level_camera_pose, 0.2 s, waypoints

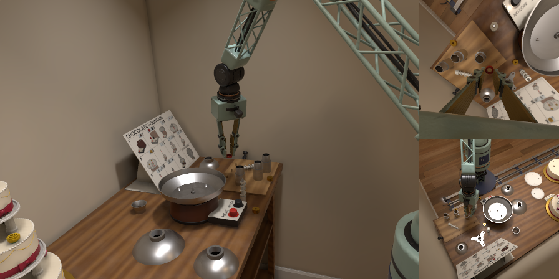R 42 494 1250, -5 98 19, -95 1 -32, 25. Camera 665, -2 33 94, 100 7 0
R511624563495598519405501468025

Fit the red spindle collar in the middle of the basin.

R502622552494598517405500468014
